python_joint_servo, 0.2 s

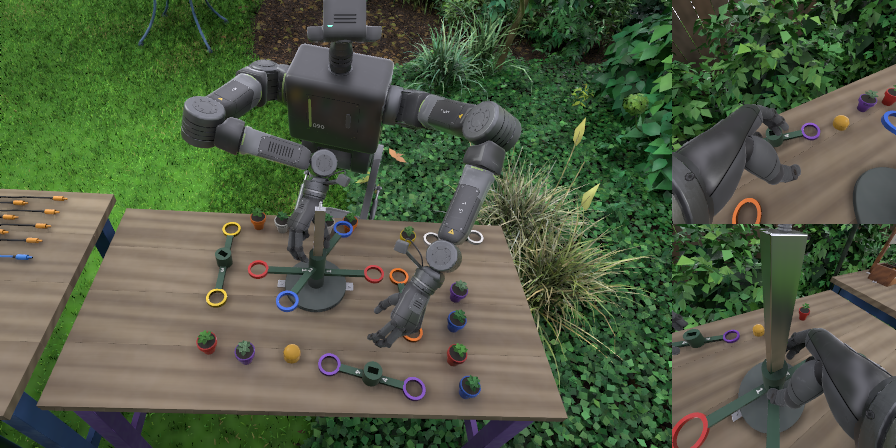R joints 110 10 -104 112 -130 88 -26, 500 61 143, 30 41 -86, 81 -58 1, 58, tips 15 10 124, 24 83 125, 6 83 125, -10 41 63, -22 40 58. L joints -46 147 16 84 34 13 135, 647 253 118, 3 -53 -85, -100 -7 0, 58, tips 15 -10 124, 24 -83 125, 6 -83 125, -10 -40 66, -22 -40 59. Torso joints 177. Base. Camera 1155 214 998, -66 -11 -74, -24 97 7
right.servo_j([1.927, 0.173, -1.819, 1.963, -2.272, 1.544, -0.459])
right.gripper.move(0.058)
right.move_thumb(0.015, 0.010, 0.124)
right.move_index(0.024, 0.083, 0.125)
right.move_middle(0.006, 0.083, 0.125)
right.move_ring(-0.010, 0.041, 0.063)
right.move_little(-0.022, 0.040, 0.058)
left.servo_j([-0.802, 2.558, 0.275, 1.468, 0.596, 0.235, 2.363])
left.gripper.move(0.058)
left.move_thumb(0.015, -0.010, 0.124)
left.move_index(0.024, -0.083, 0.125)
left.move_middle(0.006, -0.083, 0.125)
left.move_ring(-0.010, -0.040, 0.066)
left.move_little(-0.022, -0.040, 0.059)
torso.move(0.177)
base.move(0.000, 0.000, 0.000)

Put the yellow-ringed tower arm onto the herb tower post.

right.servo_j([1.953, 0.350, -1.836, 2.143, -2.332, 1.480, -0.493])
right.gripper.move(0.059)
right.move_index(0.024, 0.084, 0.125)
right.move_ring(-0.010, 0.041, 0.065)
right.move_little(-0.021, 0.040, 0.059)
left.servo_j([-0.802, 2.559, 0.275, 1.469, 0.596, 0.234, 2.364])
